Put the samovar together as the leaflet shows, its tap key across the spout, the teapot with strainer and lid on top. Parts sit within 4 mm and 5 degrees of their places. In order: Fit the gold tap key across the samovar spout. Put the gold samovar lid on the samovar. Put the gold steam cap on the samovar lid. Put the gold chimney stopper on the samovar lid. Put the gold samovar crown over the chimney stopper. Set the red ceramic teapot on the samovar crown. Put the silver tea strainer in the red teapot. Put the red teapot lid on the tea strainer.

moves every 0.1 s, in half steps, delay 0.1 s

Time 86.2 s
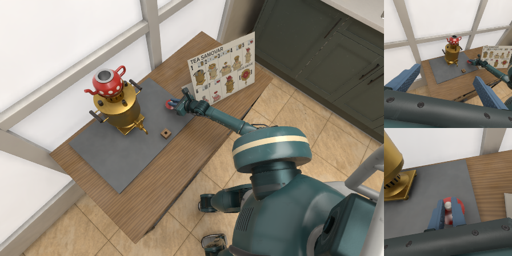C565 R489723388430555545554500584014e589679320 L482583218465548580593513533110e512611123

R465408465500488500500
R464404467500488500500
R468404472500488500500
R468404475500490500500e491480539
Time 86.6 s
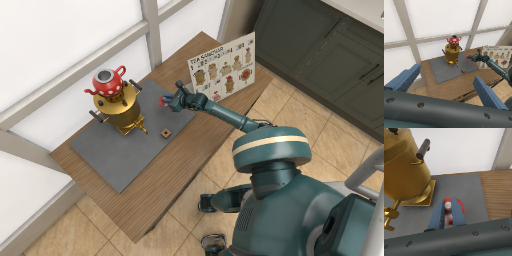C565 R481702380426555538546499589014e590677324 L482583218465548580593513533110e512611123

R468404477500492500500
R468404477500492500500
R468404477500492500500
R463404479500492500500
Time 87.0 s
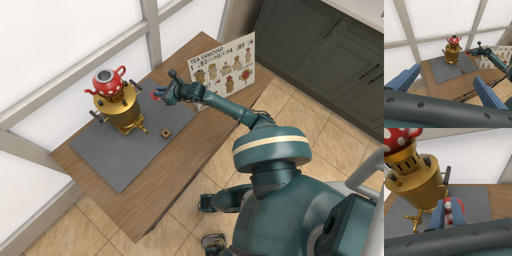C565 R474681375424555534540499592014e586673333 L482583218465548580593513533110e512611123

R461406479500492502500e454470555
R457408479500492500500
R454410476500494500500
R450412474500494500500
